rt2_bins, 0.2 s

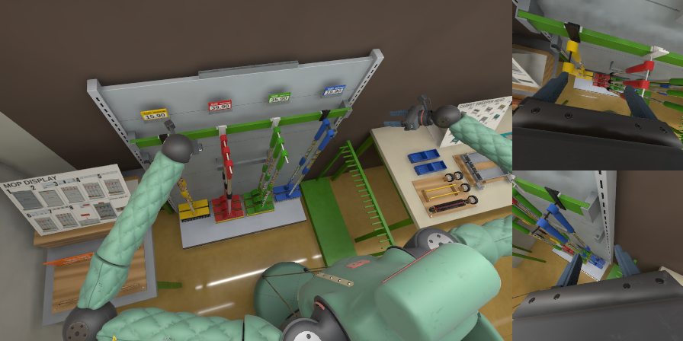R 563 -588 471, 65 31 -70, 43 -90 0, 60. L 787 283 507, 46 -12 -88, -26 -97 0, 102. Base. Camera 295 339 1355, 32 -27 -91, -48 -87 9

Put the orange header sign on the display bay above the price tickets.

0 128 128 128 128 128 128 116 114 160 113 128 128 128 19 128 128 128
